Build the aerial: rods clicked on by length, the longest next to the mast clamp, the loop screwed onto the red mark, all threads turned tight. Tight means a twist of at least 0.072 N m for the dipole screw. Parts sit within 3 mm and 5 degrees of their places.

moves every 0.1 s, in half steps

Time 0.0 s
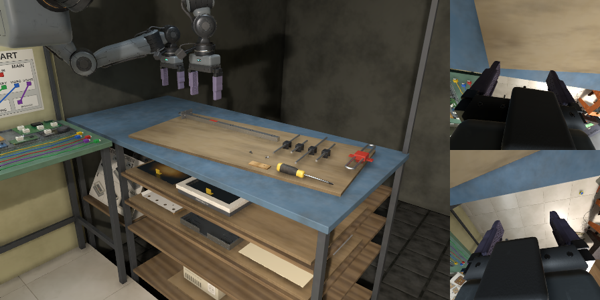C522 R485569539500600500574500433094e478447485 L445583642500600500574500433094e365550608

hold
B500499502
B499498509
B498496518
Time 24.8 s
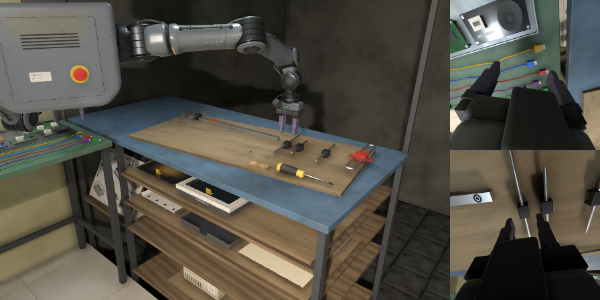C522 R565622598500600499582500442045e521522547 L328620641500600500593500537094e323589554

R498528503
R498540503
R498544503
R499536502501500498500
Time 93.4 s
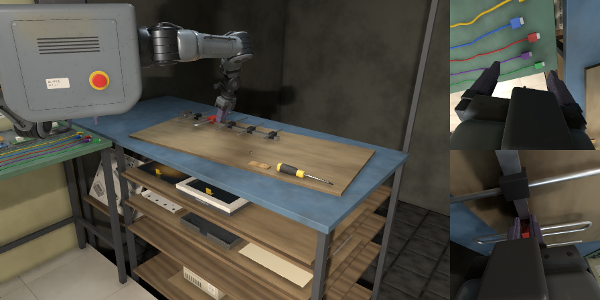C522 R495631671473594523436500423018e514535586 L348620625500600500594500535094e342590538

hold
R500490500 L499492502504500501500
R500476500 L499482502510500503500
R500458500 L499472504515500507500
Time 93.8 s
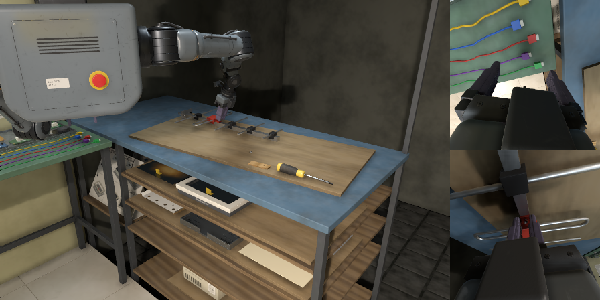C522 R495627671473594523436500424018e514534586 L348618625498600505594500535094e342591537

R500442500 L499466504520500507500
R502428501 L499470504518500506500
R500422500 L499480504512500504500
R500432500 L500490503506500502500
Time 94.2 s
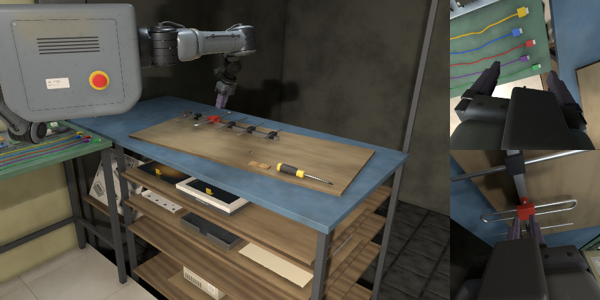C522 R495611671473594523436500424018e517529583 L348612626494598517594500535094e339593535

R500452500 L500496500
R498478499
hold
R500500500
hold
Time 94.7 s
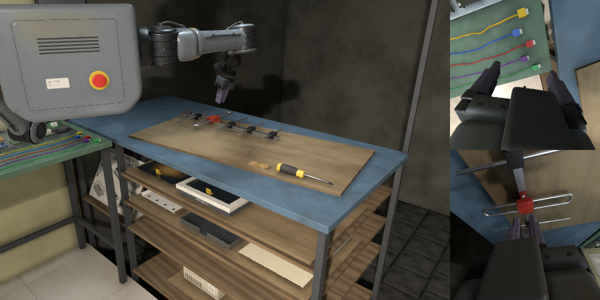C522 R496607671473594523436500423018e518527583 L348612626494598517594500535094e339593535

hold
B500500496
B500500490
B500500483
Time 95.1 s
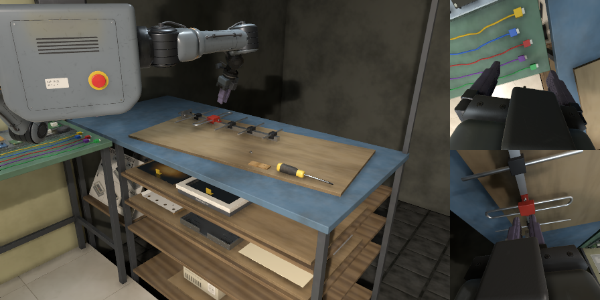C522 R499607669474594523434500425018e519527581 L350612627494598517594500533094e339593536

B500499476
B499499470
B499500463
B500500457
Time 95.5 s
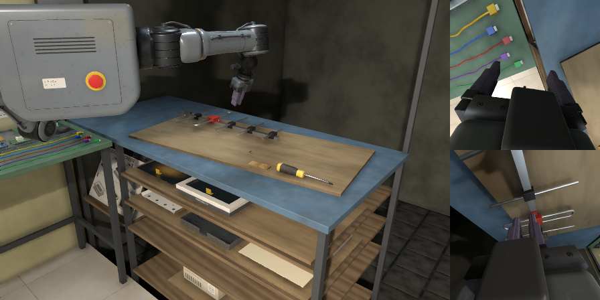C522 R517607658476594526427500432018e527527570 L365612632496598517597500524094e344593541

B500499451
B500499445
B500499440
B500499436
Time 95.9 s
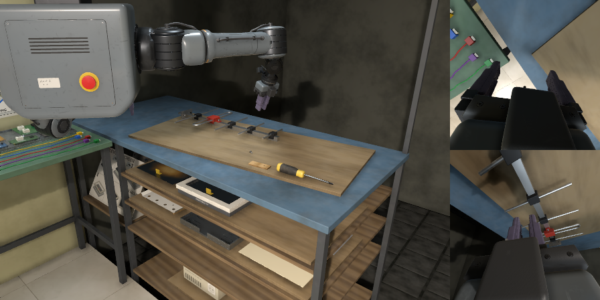C522 R544607636481594529416500446018e538527548 L390612636499598518600500506094e353593550

B499499432
B499499428
B499499425
B500499422
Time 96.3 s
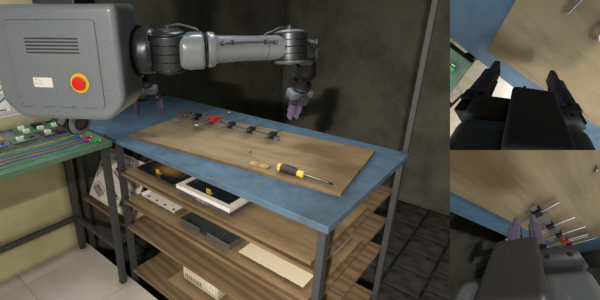C522 R573607600488594533406500466018e547527516 L423612635503598517599500484094e367593559

B500499420
B500499418
B499499418
B499499418
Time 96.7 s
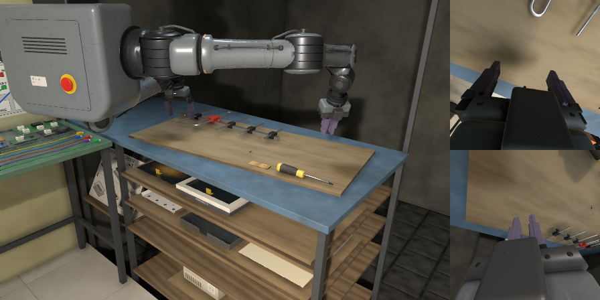C522 R595607553497594535400500491018e549527479 L458612625507598516591500460094e385593566

B499499418
B500499419
B500499421
B500499423
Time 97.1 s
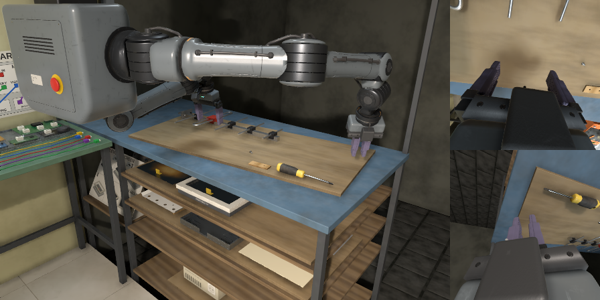C522 R604607503506594535401500516018e541527443 L490612607511598514579500438094e404593568

B499499425
B499499428
B500499432
B500499437
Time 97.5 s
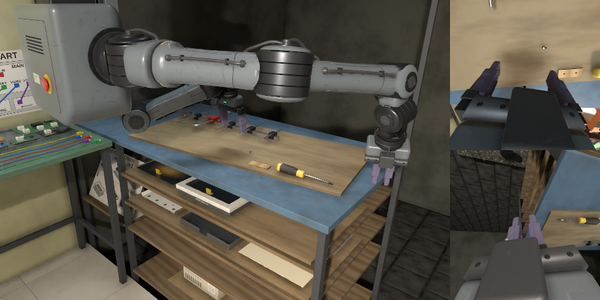C522 R602607459513594532407500537018e527527413 L513612585514598511563500422094e421593565

B500499442
B499499446
B499499452
B500500458
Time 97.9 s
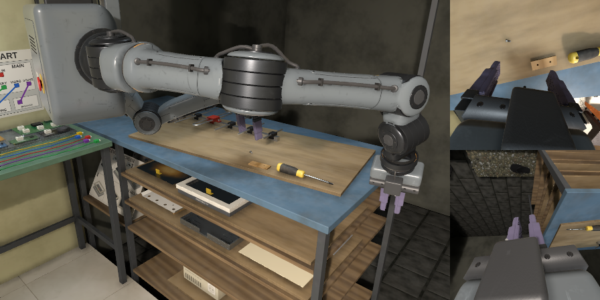C522 R594607427518594530414500551018e512527393 L526612566515598509550500413094e433593561

B500500464
B500500470
B500499477
B500499484
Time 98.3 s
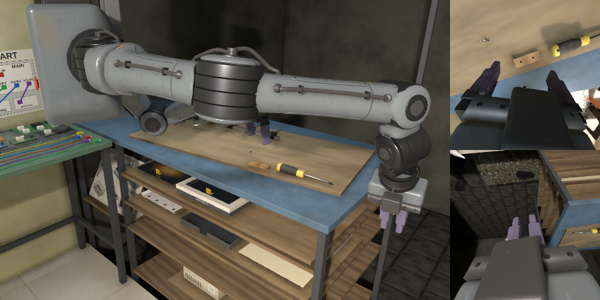C522 R588607411521594528419500558018e502527383 L532612555516598507542500409094e440593558

B500500491
hold
hold
hold
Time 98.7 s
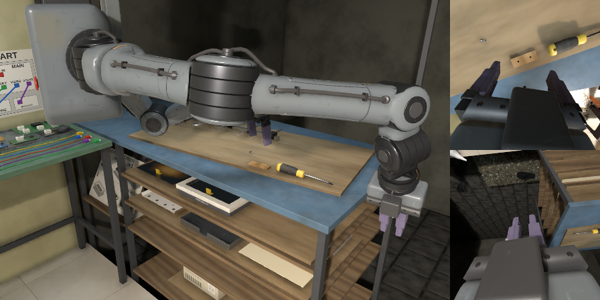C522 R587607409521594528419500559018e500527381 L533612554516598507541500409094e441593557

hold
hold
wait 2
L507496500502502497500
L522486501509506492500
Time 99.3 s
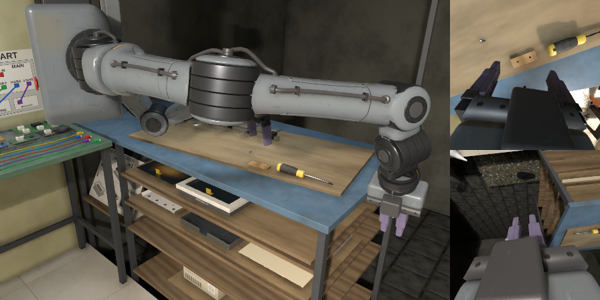C522 R587607409521594528419500559018e500527381 L533611554517598508541500409094e441593557

L539476502517510485500
L556464500523516477500
L566454496526522469500
L577442488530530465500
